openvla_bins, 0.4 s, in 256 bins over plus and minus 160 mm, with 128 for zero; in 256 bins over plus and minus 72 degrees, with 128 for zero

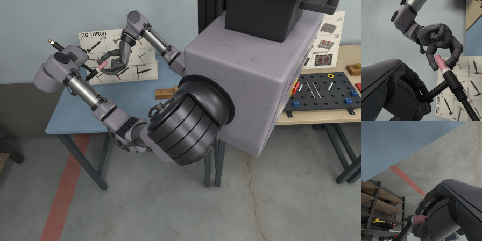R -324 -225 971, -88 42 -24, 30 86 40, 16, tips 15 30 124, 22 62 125, 5 62 126, -12 43 56, -28 40 52. L -402 -232 936, -33 -14 93, -62 78 -10, 14, tips 15 -31 124, 22 -61 126, 5 -60 125, -12 -60 121, -30 -55 109. Base. Camera 1803, -7 -63 -78

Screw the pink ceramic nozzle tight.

127 128 128 167 90 133 62 128 125 128 128 132 129 128 131 128 128 128 128 128 128 128 128 128 128 128 128 128 0 128 128 128 128 128 128 128 128 128 128 127 129 128 128 128 128 128 128
